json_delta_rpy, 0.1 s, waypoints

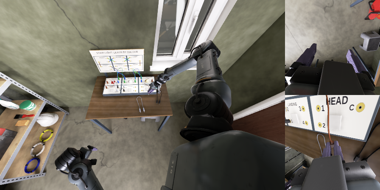R 317 -601 884, 43 18 -89, -71 -54 -45, 12. L 492 63 951, 0 0 -100, 0 -100 0, 94. Base. Head -69 57. Camera 185 -65 1669, 20 -51 -84, -93 -36 0

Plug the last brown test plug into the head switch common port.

{"right": {"position": {"x": -10.0, "y": -22.2, "z": 37.7}, "rotation": {"roll": -17.3, "pitch": -2.7, "yaw": -4.0}, "grip": 0.00}, "left": {"position": {"x": -0.2, "y": 0.3, "z": 0.4}}, "base": {"forward": -0.5, "left": -0.2, "turn_left": 0.0}, "head": {"pan": 0.9, "tilt": 0.3}}
